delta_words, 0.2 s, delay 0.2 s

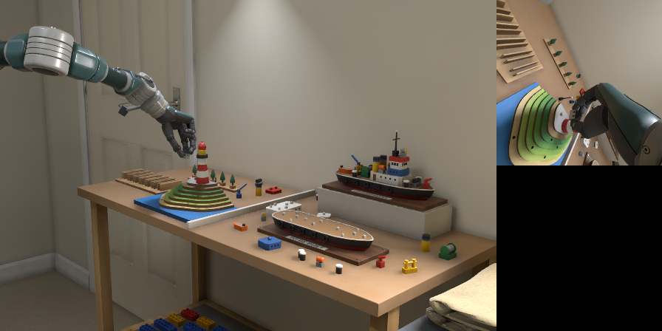R -181 328 1691, 35 91 -21, 54 -1 84, 16, tips 15 29 124, 24 59 126, 6 61 125, -10 43 56, -22 41 51. Base. Camera 1279, 0 21 98, 100 0 0

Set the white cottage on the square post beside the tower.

R right 20 down 29 near 2 tipnear 3 cw 13 tipright 10 close 15t502512497i498494498m500496498r500500500l500500500 B500500500
